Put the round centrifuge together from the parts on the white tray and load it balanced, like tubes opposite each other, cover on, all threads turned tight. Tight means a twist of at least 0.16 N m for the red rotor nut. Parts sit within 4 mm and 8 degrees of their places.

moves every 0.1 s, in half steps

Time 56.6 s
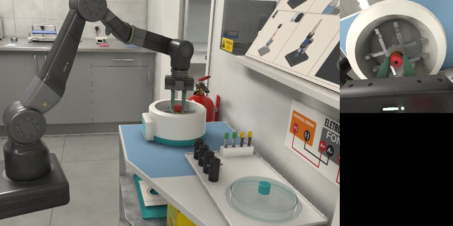C519 R513602569500600500599500490028e434506538

R498498499500604500500
R498498499500596500511
R498498499500560500500
hold
hold
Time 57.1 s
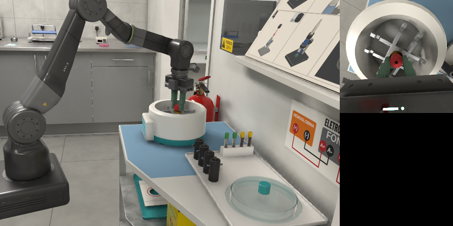C519 R513602569500600501572500431028e434506538

hold
hold
R497500500500494500500
R497500500500458500500
R498498499500418500500
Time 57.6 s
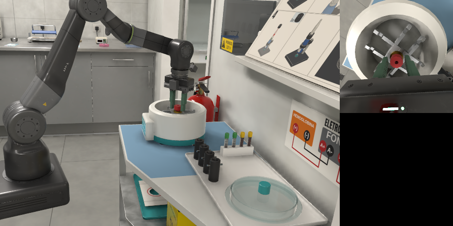C519 R513602569500600500586500448039e434506538

R498498499500398500500
R498498499500396500500
R498498499500396500500
R498498499500396500500
R498498499500396500500
